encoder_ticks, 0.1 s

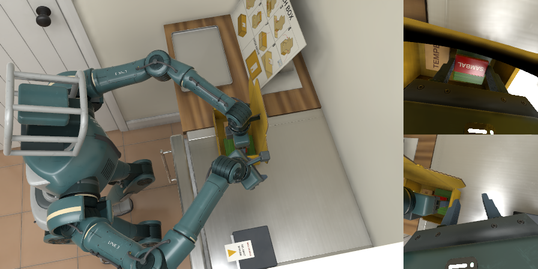R joints 126 40 -113 93 -80 59 -149, 584 -160 156, 53 21 -82, 36 -93 0, 50. L joints 106 0 -107 53 110 -84 48, 570 -12 42, 7 0 -100, -4 -100 0, 69. Torso joints 252. Base. Camera 373 -557 1262, 5 44 -89, 98 -18 -3
3481,2500,757,3104,1139,2719,350,50,3256,2043,834,2650,3296,1089,2598,69,252,0,0,2048

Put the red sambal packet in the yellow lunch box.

3481,2501,757,3104,1139,2719,350,50,3256,2043,834,2650,3296,1089,2598,84,252,0,0,2048
